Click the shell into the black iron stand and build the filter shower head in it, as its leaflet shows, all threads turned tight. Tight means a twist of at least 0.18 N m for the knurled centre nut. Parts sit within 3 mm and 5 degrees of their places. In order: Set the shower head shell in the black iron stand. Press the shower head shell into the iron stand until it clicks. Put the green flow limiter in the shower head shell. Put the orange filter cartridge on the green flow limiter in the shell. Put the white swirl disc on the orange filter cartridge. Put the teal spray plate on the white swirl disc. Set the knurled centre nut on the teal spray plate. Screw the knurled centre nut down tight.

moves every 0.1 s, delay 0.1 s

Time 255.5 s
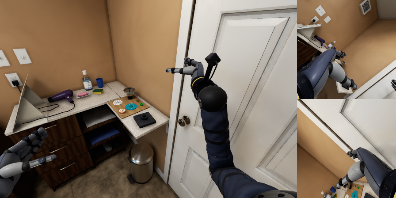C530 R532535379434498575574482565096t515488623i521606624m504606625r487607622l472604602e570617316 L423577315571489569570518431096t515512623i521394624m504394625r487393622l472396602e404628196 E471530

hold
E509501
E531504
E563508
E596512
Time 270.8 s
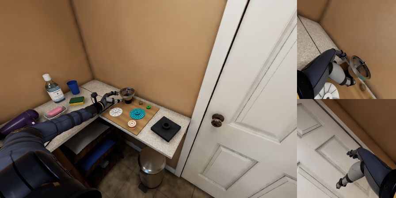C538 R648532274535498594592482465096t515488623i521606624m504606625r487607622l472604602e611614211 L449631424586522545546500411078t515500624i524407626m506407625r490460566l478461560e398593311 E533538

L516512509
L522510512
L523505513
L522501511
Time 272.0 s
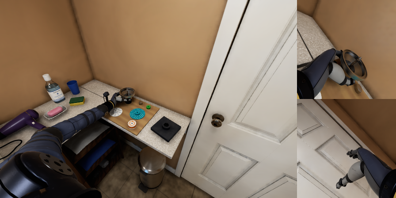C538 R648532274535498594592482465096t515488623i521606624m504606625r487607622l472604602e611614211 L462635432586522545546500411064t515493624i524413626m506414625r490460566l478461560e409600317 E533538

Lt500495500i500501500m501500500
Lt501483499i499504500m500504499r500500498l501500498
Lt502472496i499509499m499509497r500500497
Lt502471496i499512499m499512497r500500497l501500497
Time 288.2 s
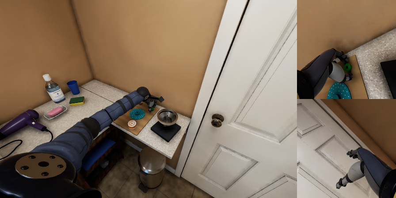C538 R648532274535498594592482465096t515488623i521606624m504606625r487607622l472604602e611614211 L507645411501600501462502407042t515482625i523424625m506424625r490460566l478461560e439603332 E533538

Lt501495500i500504500m500504500
Lt500489500i500511500m500511500
Lt500495500i500502500m500502500
Lt501489498i500503499m500503499r500500497l501500497
Lt501489498i500504499m500504499
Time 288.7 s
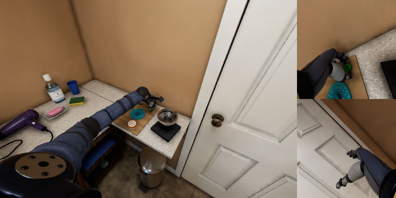C538 R648532274535498594592482465096t515488623i521606624m504606625r487607622l472604602e611614211 L507645411501600501462501407031t515477625i524430625m506430625r490460566l478461559e439603332 E533538

Lr500500497
Lm500504499r500500497l501499497
Lt500493499m500504499
Lr500500497
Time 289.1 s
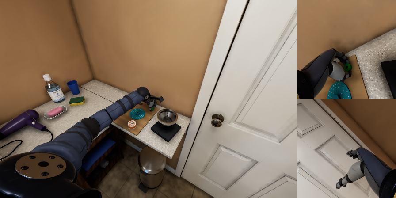C538 R648532274535498594592482465096t515488623i521606624m504606625r487607622l472604602e611614211 L507645411501600501462502407024t515472624i524433625m506432625r490460561l479460555e439603332 E533538

Li499503500r500500497l500500498
Lt500492498m500505498l500500498
hold
Li500504499r499499498l500499498
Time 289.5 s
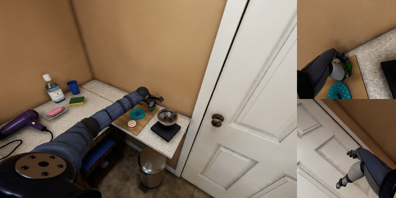C538 R648532274535498594592482465096t515488623i521606624m504606625r487607622l472604602e611614211 L507645411501600501462502407023t515471624i523434625m506432625r491460558l479460553e439603332 E533538

L500500500
L500490499
L501477497m500505499r500499499l500499499
L505466491500502500500t500495499i500501500m500504500r500498500l500499500
L509461482500505500500l500500501
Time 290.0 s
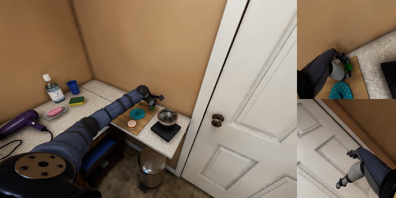C538 R648532274535498594592482465096t515488623i521606624m504606625r487607622l472604602e611614210 L507640410501600501462501407023t515471624i524434625m506432625r490459557l479459551e438601332 E533538

L512457475500506501500m500504499r500500501
L513456471500507501500t501493498i499503499r500500501e495487506
L516457468500508500500m500505498
L518462464500508500500t501492498r500499499
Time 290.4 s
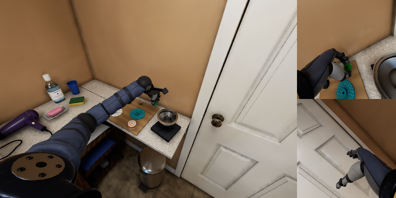C538 R648532274535498594592482465096t515488623i521606624m504606625r487607622l472604602e610614210 L513620398501600502453502412023t515472624i524434625m507432626r490458557l478459552e436596335 E533538

L520471458499507500500l500500499
L522482454499507500500l500499499
L522491456499506500500i500503499
L519498462499505500500
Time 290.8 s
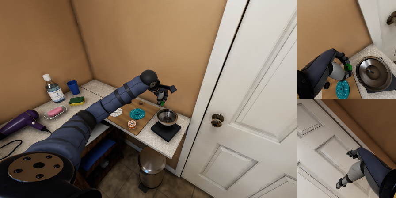C538 R648532274535498594592482465096t515488623i521606624m504606625r487607622l472604602e611614211 L522609380501600502444502417023t516472624i523434625m507433626r490457557l478458551e438596336 E533538

L514503472500504500500
L508506482
L504505491499501500500t500493499
L502502497t500494499i500501500m499503499l501501501
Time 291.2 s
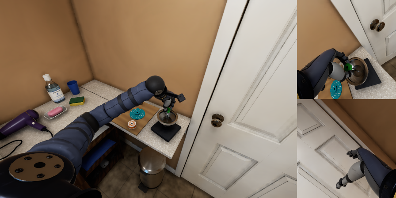C538 R648532274535498594592483465096t515488623i521606624m504606625r487607622l472604602e610614211 L527611369501600502441502420023t516472624i524434625m507433626r490457556l478458551e440598335 E533538

Lr500501501
L500500500
Li499502500r500501501l500500501
hold
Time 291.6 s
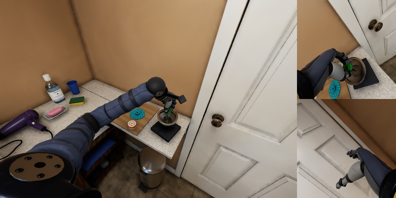C538 R648532274535498594592482465096t515488623i521606624m504606625r487607622l472604602e610614211 L527611369501600501440502420023t516472624i524433625m506432626r490458557l479459552e441598335 E533538

hold
L499503500
L499508501
L500513500
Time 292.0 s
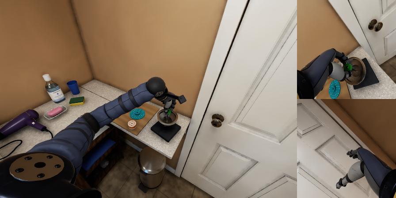C538 R648532274535498594592482465096t515488623i521606624m504606625r487607622l472604602e610614211 L527612369501600501440502420023t516472624i523433626m506432626r490458558l478459553e440599334 E533538

L500517500
L500520500
L499522500
L500520500
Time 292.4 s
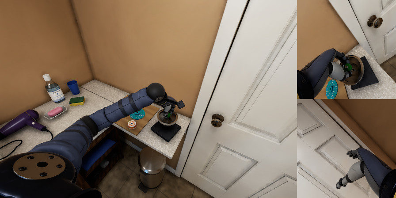C538 R648532274535498594592482465096t515488623i521606624m504606625r487607622l472604602e611614210 L527620369501600501440502420023t516472624i523433626m506432626r490458558l478459553e438602332 E533538

L500515500t499496499
L500509500t500499500i500501500m500501500
L500503500t500501500i500499500m500499500
Lt500502500i500497500m500498500
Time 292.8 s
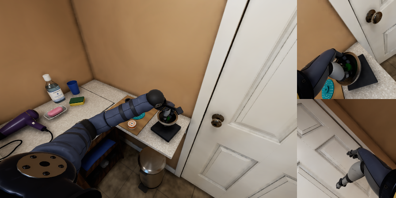C538 R648532274535498594592482465096t515488623i521606624m504606625r487607622l472604602e611614210 L527625369501600501440502420024t516472625i523433626m506432626r490458558l478459553e437604331 E533538

Lt500503500i500496500m500496500
hold
Lt500502500m500498500r500500501l500500501
Lt500502500
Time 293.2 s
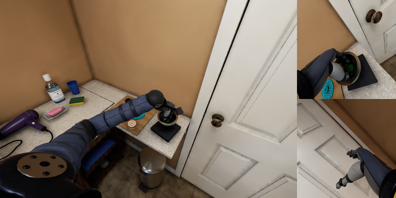C538 R648532274535498594592482465096t515488623i521606624m504606625r487607622l472604602e611614211 L527625369501600501440502420030t515475624i523429626m506430626r490458559l478459553e437604331 E533538

hold
Lt500502500m500498500
hold
Lt501502500
Lt501503500m500497500
L500498500
L500489500
L500477500
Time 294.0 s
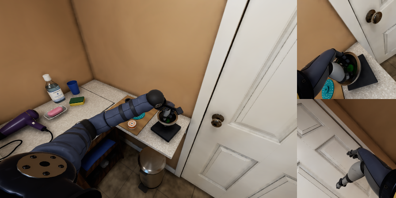C538 R648532274535498594592482465096t515488623i521606624m504606625r487607622l472604602e611614210 L527623369501600501440502420034t516478624i523429626m506427625r490458559l478459553e438603331 E533538

L500466500t499499500m500501500r500500502l500500501e506485512
L496461500500499500500t499504500i500495499m500497500
L480473502500494501500t499513500i500486499m500488500l501502503
L462491504500489500500i500487500r500500502l501502504
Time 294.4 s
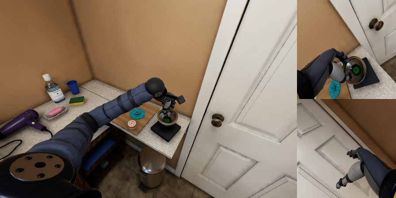C538 R648532274535498594592483465096t515488623i521606624m504606625r487607622l472604602e610614211 L523609369501600502443502418043t515482624i524424625m506423625r490458561l478459555e437597335 E533538

L452504505500487500500
L449509506500486500500r500500502
L451514506500487500500r500500502l500500502
L454519505500488500500t500501500
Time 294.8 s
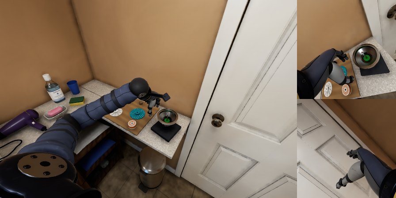C538 R648532274535498594592482465096t515488623i521606624m504606625r487607622l472604602e611614211 L502613372501600502461502408060t515491624i523415626m506415625r490458563l479461558e420595328 E533538

L457525505500490501500r500500502
L459529505499492501500r500501501
L463532504499494500500r500501501
L468531504500495500500m501500500r500501501
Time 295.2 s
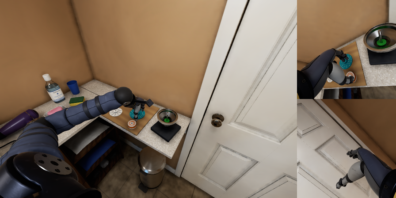C538 R648532274535498594592482465096t515488623i521606624m504606625r487607622l472604602e611614211 L484625374500600501473501404061t515491624i523415626m506415625r490459565l478461560e403589319 E533538

L476525503
L485517502500498500500
L493509500
hold
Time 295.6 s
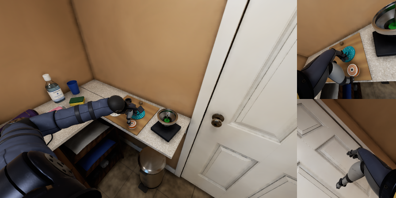C538 R648532274535498594592482465096t515488623i521606624m504606625r487607622l472604602e611614211 L477633375500600501476501403061t515491624i523415626m507415625r490460566l478461560e397585315 E533538

L500500500
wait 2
L500510500e501501500
L500519499501499500500
L500521499
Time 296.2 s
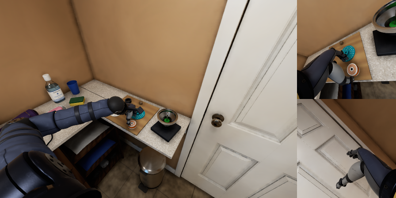C538 R648532274535498594592482465096t515488623i521606624m504606625r487607622l472604602e611614211 L477635375500600501476501403061t515491624i523415626m507415625r490460566l478461560e397585315 E533538

L500518500
L500510500
L500503500
hold
